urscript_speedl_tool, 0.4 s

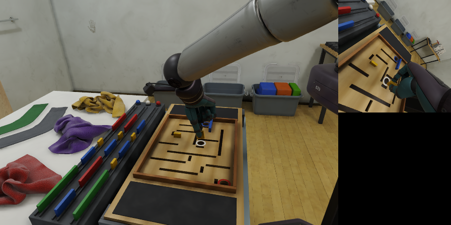R 71 367 584, 16 98 -15, 31 9 94, 0, tips 16 37 124, 16 56 126, 7 44 67, -10 41 60, -21 41 54. Base. Camera 481, -3 45 89, 100 6 0

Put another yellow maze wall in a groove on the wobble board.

speedl(in_tool([0.005, -0.007, 0.021, -0.01, 0.00, -0.02]), a=5)
rq_move(255)
set_thumb([0.000, 0.000, 0.000])
set_index([0.000, 0.000, 0.000])
set_middle([0.000, 0.000, 0.000])
set_ring([0.000, 0.000, 0.000])
set_little([0.000, 0.000, 0.000])
set_base([0.000, 0.000, 0.000])
